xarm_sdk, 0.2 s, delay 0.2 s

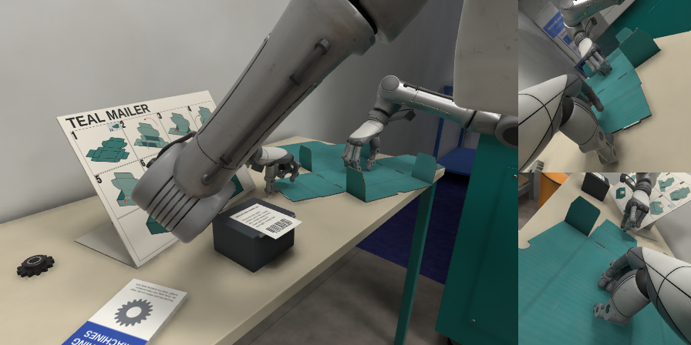R 569 -197 17, -6 0 -100, 3 100 -1, 27, tips 15 29 133, 24 71 134, 7 72 133, -11 75 131. L 567 87 16, 14 -31 -94, -15 93 -33, 26, tips 15 -21 122, 17 -80 124, 7 -47 80, -11 -44 71. Base. Camera -145 513 372, 84 -41 -36, -44 -90 -1
right.set_servo_cartesian([568.6, -196.5, 17.4, -179.7, -3.6, 178.4])
right.set_gripper_position(218)
right.move_thumb(15.1, 28.9, 133.0)
right.move_index(24.4, 71.5, 134.4)
right.move_middle(6.6, 72.0, 133.5)
right.move_ring(-11.5, 75.2, 131.4)
left.set_servo_cartesian([567.2, 86.9, 15.7, -160.9, 4.8, -169.1])
left.set_gripper_position(215)
left.move_thumb(14.9, -21.2, 121.9)
left.move_index(16.6, -80.4, 123.6)
left.move_middle(6.8, -46.8, 80.2)
left.move_ring(-10.7, -43.7, 71.1)
base.move(0.0, 0.0, 0.0)

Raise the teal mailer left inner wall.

right.set_servo_cartesian([567.7, -196.8, 7.9, -180.0, -3.9, 178.4])
right.set_gripper_position(83)
right.move_thumb(15.1, 37.4, 132.0)
right.move_index(24.4, 68.0, 134.3)
right.move_middle(6.6, 71.0, 134.5)
left.set_servo_cartesian([568.0, 74.3, 10.7, -161.0, 4.7, -169.1])
left.set_gripper_position(214)
left.move_thumb(14.9, -21.4, 121.7)
left.move_index(17.1, -80.9, 123.5)
left.move_middle(6.8, -46.7, 80.7)
left.move_ring(-10.7, -43.7, 71.2)
